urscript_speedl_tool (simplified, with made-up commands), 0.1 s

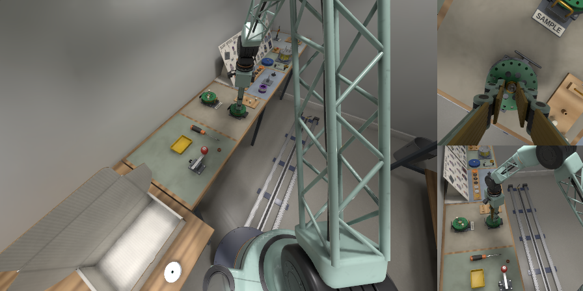R 131 642 776, 0 100 2, 13 -2 99, 23. Base. Camera 725, 0 82 58, 100 0 0

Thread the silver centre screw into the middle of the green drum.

speedl(in_tool([-0.022, 0.066, 0.001, 0.00, 0.00, 0.00]), a=5)
rq_move(225)
set_base([0.000, 0.000, 0.00])
